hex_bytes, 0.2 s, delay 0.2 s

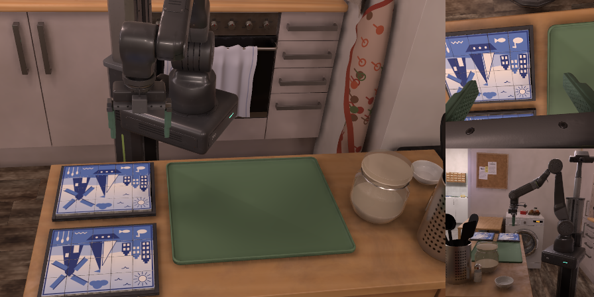R -152 673 941, -2 100 -1, 99 3 14, 110. Base. Camera 825, 3 60 80, 100 -6 0

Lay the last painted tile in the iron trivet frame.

8727FA7D87E9804801000800800800
